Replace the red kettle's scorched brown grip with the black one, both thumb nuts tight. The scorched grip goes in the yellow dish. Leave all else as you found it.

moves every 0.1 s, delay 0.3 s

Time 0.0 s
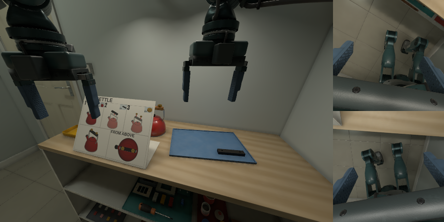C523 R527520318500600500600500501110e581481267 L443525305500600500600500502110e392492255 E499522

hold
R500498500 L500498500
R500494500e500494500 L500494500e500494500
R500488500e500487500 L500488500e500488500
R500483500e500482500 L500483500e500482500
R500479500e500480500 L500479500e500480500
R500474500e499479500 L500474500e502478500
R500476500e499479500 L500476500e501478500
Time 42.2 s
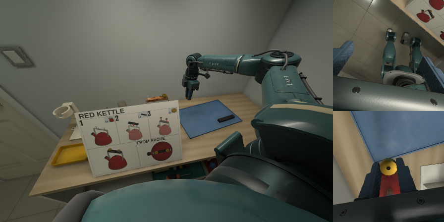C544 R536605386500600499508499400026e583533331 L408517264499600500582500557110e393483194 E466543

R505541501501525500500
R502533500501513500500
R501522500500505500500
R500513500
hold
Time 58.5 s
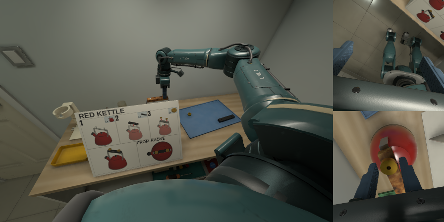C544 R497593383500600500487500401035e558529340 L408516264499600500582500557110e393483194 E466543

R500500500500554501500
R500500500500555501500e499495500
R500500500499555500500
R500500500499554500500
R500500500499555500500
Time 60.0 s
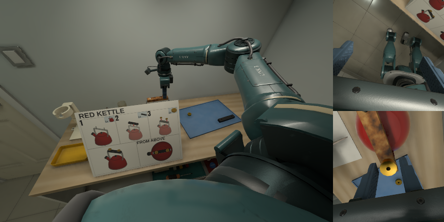C544 R497593383500600500509500600029e557525340 L408516264499600500582500557110e393483194 E466543

R500500500500455500500
R500500500500447500494e500500500
R500500500501445500500
R500500500501446500500
R500500500500445500500
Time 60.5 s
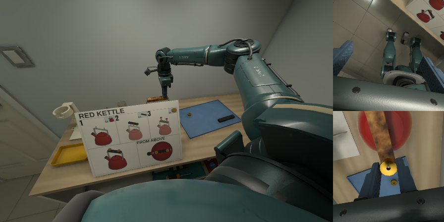C544 R497593383501600500460501591026e557526340 L408516264499600500582500557110e393483194 E466543

R500500501500445500500
R500500501501446500500
R500500500501446500500
R500500500500445500500e500500500
R499500500500446500500
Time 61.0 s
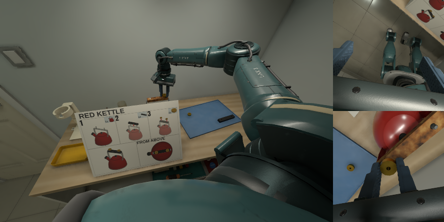C544 R497593383501600500401501511026e558528340 L408517264499600500582500557110e393483194 E466543

R499500500500445500500
R500500500500445500500
R500500500500446500500
R500500500501446500500e501500500
R499500500501445500500
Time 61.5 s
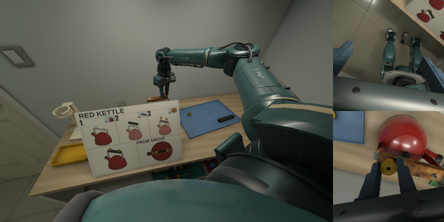C544 R497593383500600500441500419026e558529340 L408516264499600500582500557110e393483194 E466543

R499500499500446500500
R500500499500445500500
R500500500500445500500
R499500500500445500500e499500500
R499500500501446500500
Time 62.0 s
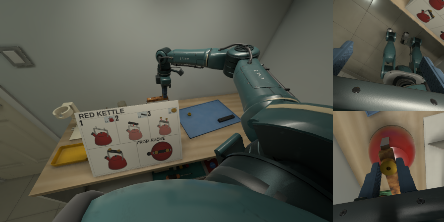C544 R497593383500600500539500408026e558530340 L408517264499600500582500557110e393483194 E466543

R499500500501446500500
R499500500500445500500
R500500500500446500500
R500500500500446501500e500498500
R500500499500450500500
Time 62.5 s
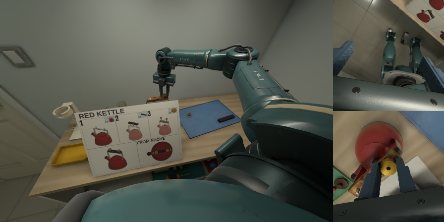C544 R497593383500600500599500488026e558531340 L408517264499600500582500557110e393483194 E466543

R500500499500468500500
R500500500
hold
R500500500500500500500
R500500500500500500510
